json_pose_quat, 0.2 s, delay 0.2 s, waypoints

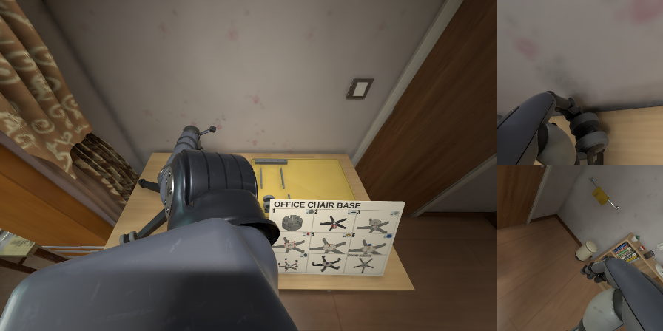R 463 -311 533, 0 0 -100, 100 0 0, 96, tips 15 -12 123, 21 106 124, 4 106 125, -13 107 122, -28 104 102. L 45 854 73, 4 -2 -100, 17 -99 3, 42, tips 16 -17 124, 24 -74 125, 7 -74 125, -10 -43 56, -22 -41 51. Base. Head 72 48. Camera 75 76 770, 21 63 -74, 95 -32 0
{"right": {"position": [0.463, -0.311, 0.533], "rotation": [0.000, 0.707, 0.707, 0.000], "gripper": 0.096, "thumb": [0.015, -0.012, 0.123], "index": [0.021, 0.106, 0.124], "middle": [0.004, 0.106, 0.125], "ring": [-0.013, 0.107, 0.122], "little": [-0.028, 0.104, 0.102]}, "left": {"position": [0.045, 0.854, 0.073], "rotation": [0.012, 0.996, 0.085, 0.018], "gripper": 0.042, "thumb": [0.016, -0.017, 0.124], "index": [0.024, -0.074, 0.125], "middle": [0.007, -0.074, 0.125], "ring": [-0.010, -0.043, 0.056], "little": [-0.022, -0.041, 0.051]}, "base": [0.000, 0.000, 0.000], "head": [1.250, 0.838]}

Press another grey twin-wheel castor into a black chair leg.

{"right": {"position": [0.463, -0.311, 0.532]}, "left": {"position": [0.045, 0.854, 0.075], "rotation": [0.007, 0.996, 0.085, 0.016], "gripper": 0.054, "thumb": [0.016, -0.009, 0.124], "index": [0.024, -0.083, 0.125], "middle": [0.007, -0.083, 0.125], "ring": [-0.010, -0.041, 0.056], "little": [-0.022, -0.041, 0.052]}, "base": [0.000, 0.000, 0.001]}
